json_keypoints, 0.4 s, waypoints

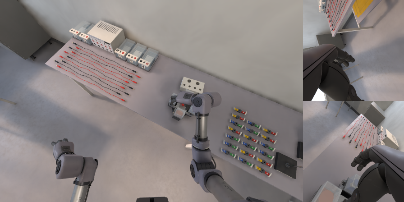R 453 -184 218, 2 -1 -100, 51 86 0, 79, tips 15 0 124, 25 94 125, 5 94 125, -11 40 66, -27 37 59. L 189 449 262, -34 69 -64, -94 -21 27, 96, tips 15 12 123, 26 -105 124, 5 -106 125, -16 -106 122, -40 -102 103. Base. Camera 216 -2 916, 36 -1 -93, -3 -100 0
{"right": {"points": [451.3, -182.9, 338.1, 428.2, -226.2, 217.9, 478.8, -141.0, 218.3], "thumb": [14.6, -0.1, 124.2], "index": [24.8, 94.2, 125.4], "middle": [5.0, 93.9, 125.4], "ring": [-11.3, 40.1, 65.9], "little": [-27.0, 37.4, 59.0]}, "left": {"points": [229.8, 365.6, 337.7, 134.2, 436.3, 277.5, 243.0, 461.0, 245.6], "thumb": [15.0, 12.0, 123.1], "index": [25.9, -105.5, 124.4], "middle": [5.0, -106.2, 125.3], "ring": [-16.1, -106.4, 121.7], "little": [-39.7, -102.0, 103.2]}, "base": [0.0, 0.0, 0.000]}

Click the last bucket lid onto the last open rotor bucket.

{"right": {"points": [413.7, -187.5, 357.0, 388.7, -232.2, 237.6, 439.0, -146.0, 236.5], "thumb": [14.7, -0.6, 124.1], "index": [24.9, 94.5, 125.3], "middle": [5.0, 94.3, 125.3], "ring": [-11.4, 40.1, 66.0], "little": [-27.3, 37.3, 59.1]}, "left": {"points": [229.9, 365.9, 338.5, 134.5, 436.3, 277.8, 243.3, 460.9, 246.1]}, "base": [0.4, -0.1, 0.000]}
